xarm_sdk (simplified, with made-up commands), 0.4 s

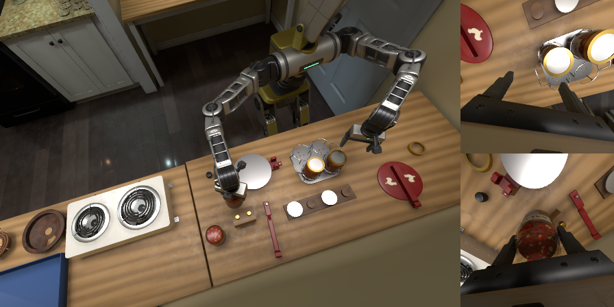R 467 -538 182, 0 0 -100, 64 77 0, 78. L 489 9 188, 0 0 -100, -62 -78 0, 92. Base. Camera 706 -570 1030, -44 10 -89, 39 92 -9
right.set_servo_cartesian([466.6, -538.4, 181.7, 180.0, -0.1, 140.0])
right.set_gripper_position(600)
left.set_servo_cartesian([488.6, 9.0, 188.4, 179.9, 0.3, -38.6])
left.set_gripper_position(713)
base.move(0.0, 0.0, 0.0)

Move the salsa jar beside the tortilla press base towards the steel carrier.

right.set_servo_cartesian([466.9, -537.1, 184.6, 180.0, 0.1, 140.0])
right.set_gripper_position(465)
left.set_servo_cartesian([487.7, 10.5, 188.8, 179.9, 0.2, -38.6])
base.move(0.1, 0.0, 10.9)
